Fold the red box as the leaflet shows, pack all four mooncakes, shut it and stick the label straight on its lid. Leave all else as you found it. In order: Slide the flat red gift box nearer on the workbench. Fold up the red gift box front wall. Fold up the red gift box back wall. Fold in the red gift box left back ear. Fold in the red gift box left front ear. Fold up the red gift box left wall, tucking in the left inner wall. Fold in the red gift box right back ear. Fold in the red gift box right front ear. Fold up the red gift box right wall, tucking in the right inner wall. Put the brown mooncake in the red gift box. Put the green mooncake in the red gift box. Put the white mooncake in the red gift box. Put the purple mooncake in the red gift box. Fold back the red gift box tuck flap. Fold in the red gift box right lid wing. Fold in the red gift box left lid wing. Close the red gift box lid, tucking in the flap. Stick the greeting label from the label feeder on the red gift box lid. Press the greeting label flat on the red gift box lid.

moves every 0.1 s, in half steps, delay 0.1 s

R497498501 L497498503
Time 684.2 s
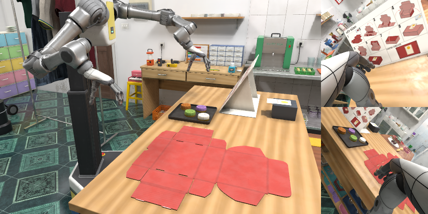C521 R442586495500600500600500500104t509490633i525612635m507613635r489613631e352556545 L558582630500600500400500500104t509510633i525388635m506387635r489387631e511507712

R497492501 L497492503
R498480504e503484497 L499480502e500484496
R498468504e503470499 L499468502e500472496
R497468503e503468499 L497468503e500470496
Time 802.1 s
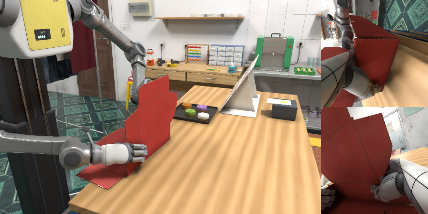C521 R479616446551546573586474456000t521560628i524574635m507569635r488565631e349576412 L501622494567565464552494585004t517458634i524438633m506438634r489438631e462553610

Rt501516490 L498514499t502484494i500503499m500502499
Rt501516490 Lt501486495i500503499m500502499r500501500
Rt501516490 L498512499492504488500t501487496i500502500
Rt501516490 L497514497488504482500t501488496m500501499
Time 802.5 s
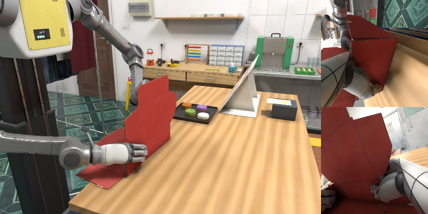C521 R479616446551546573586474456000t521560628i524574635m507569635r488565631e349576412 L501622494569563465551493586005t517458634i524437634m507437634r489438631e460555610

Rt501516490 L496514498486504478500t501488497i499501500m500501500
Rt501516490 L497516501487504479500t501488496
Rt501516490 Lt501488496
Rt501516490 L498518499487506481500t501489496
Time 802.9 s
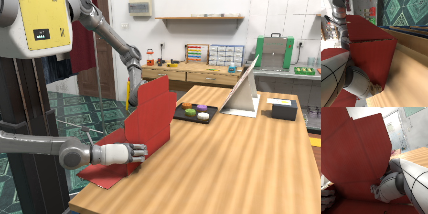C521 R479616446551545573586474456000t521560628i524574635m507569635r488565631e350576412 L500622495571560465550492586006t517459635i524437634m507437635r489439631e457557610

Rt501516490 L498518499484508478500t501489496
Rt501516490 Lt501489496
Rt501516490 L499518497486508483500t501490496
Rt501516490 L498516495488508493500t501490497i500502499
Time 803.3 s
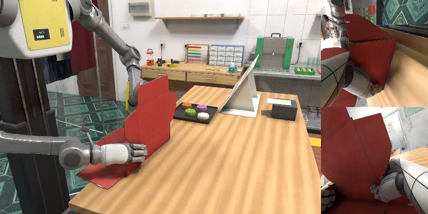C521 R479616446551545573586474456000t521560628i524574635m507569635r488565631e350576412 L500622495573559466549491587006t517458634i524436635m507436635r489438631e456558611

Rt501516490 L499512493492508503500t501490497
Rt501516490 L502508490495506511500t501490497
Rt501516490 L502504490496506514500t501490497
Rt501516490 L503502493497504507500t501489497
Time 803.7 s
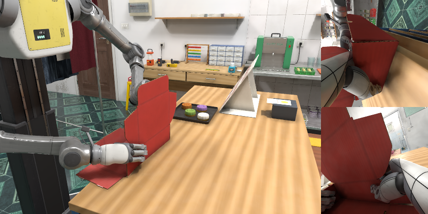C521 R479616446551546573586474456000t521560628i524574635m507569635r488565631e349577412 L500623495567566466550494586006t517459634i524437634m507437635r489438631e463553610

Rt501516490 L501502494t501489496
Rt501516490 Lt501489496
Rt501516490 Lt501489496
R497514503t501516491 Lt502484495i500502500
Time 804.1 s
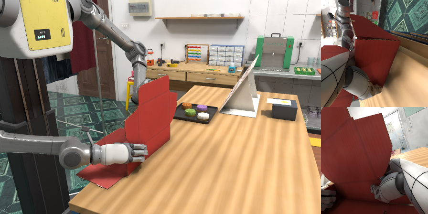C521 R479616446551546573586474456000t521560628i524574635m507569635r488565631e349576412 L500623494564569465551496586007t517460634i524437634m507437635r489438631e465552609

R497508503t501516491 L498500495t503473489i499508497m499505498r500503499
R499500502t501516490 Lt505464482i498514494m499508496r500504498
R504500502501494503500t501516490 L491500496498496499500t505464482r500505498
R506502501501488503500t501517490r500498499 L486498498498490499500t505464482i499513495
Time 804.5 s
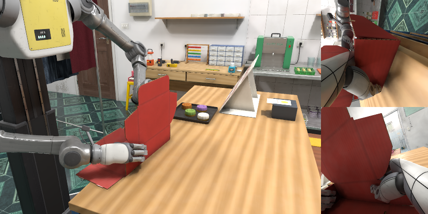C521 R479616446550546573586475456000t520559628i524573635m507569634r488564631e349576412 L501623494564568465551496586004t517458634i524438633m506438634r489439631e464552609

R510502502501482503500t501518490i499481494m500491497r500499500 L478498499498486499500t504465482
R511502500499480502500t501518490 L475498502498484499500t504465482
R511502500499482502500t501518490 L476498500498484499500t504464482i498512495
R508502501499486502500t501518489r501500500 L480500500498486499500t504464482
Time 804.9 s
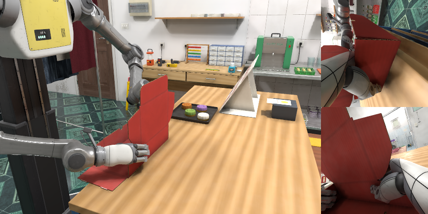C521 R481616445543546578590476465000t520559628i523573635m507568635r488564631e356570401 L498623496567568472543496590004t517458634i525438634m506438634r488439631e458556611

Rt501518489 Lt504464482
Rt501518489 Lt504465482
R499502506t501518489r500499499 Lt504465482
Rt501518489 Lt504465482
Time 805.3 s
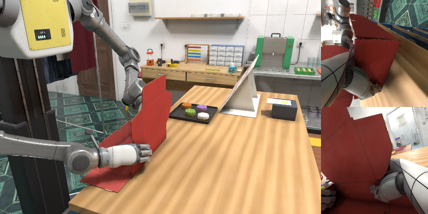C521 R482616445538546580592476470000t520559628i523573635m507568635r489565631e361566396 L496623496569568476537495593004t517458634i524438634m506438634r488439631e454559611

Rt501518489r500498499 L496498498499500502500t503474489i499509497m500505498r500503499
Rt501518489r500497499 L495492498501500512500t501492497i500503499m500502499r500501500
Rt501518489 L495488498505502519500t500501500i500499500m500499500r500499500
Rt501518489 L495484498505502524500
Rt501518489 L495484498506500527500t500499500i500499500m500498500r500498500
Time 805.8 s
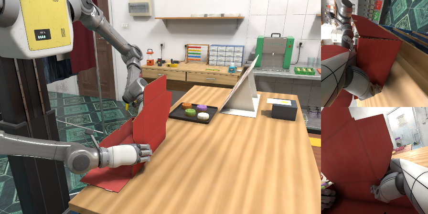C521 R482616445538546580592476470000t520559628i523573635m507568635r489564630e361566396 L495623496564574477538496593007t517460634i524438634m506438634r488438631e460555611

Rt501518489r500499500 L495484498508500527500t500499499i500499500
Rt501518489 L496484500508502526500t500500499i500496500m500496500r500496500
Rt501518489 L496484500508502526500t499506499i500491501m500493501r500492500
Rt501518489 L496486500508500526500t498511499i501487501m500489501r500490500e562434473
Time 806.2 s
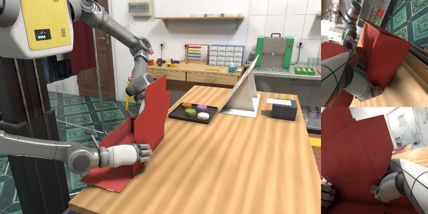C521 R482616445538546580592476470000t520559628i524573635m507568635r489564631e361566396 L493620496549585481539498592012t516463635i524436634m506435634r488436631e472544608

Rt502518489r500499500 L495492498508500521500t498516498i501486501m500488500r500489500
Rt502518489 L497498497508500517500t498513500i501487501m500488500r500489500
Rt502518489 L496500494509500515500t498510500i500487500m500489500r500489500
Rt502518489r499500500 L494500493510500513500t499509501i500488500m500489501r500489500
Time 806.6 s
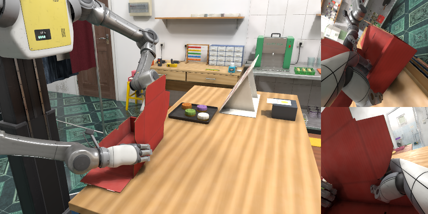C521 R482616445538546580592476470000t520559628i524573635m507568635r489564631e361566396 L492619496536592486539499592042t514478633i525419635m506421635r488423631e482533603

Rt502518489 L494502493510500513500t498509500i500489500m500489500r500489500
Rt502518489 L496502494510498513500m500493500
Rt502518488r501500499 L496500494510498513500i500498500m500498500
Rt502518488 L493500495510500513500i500501500
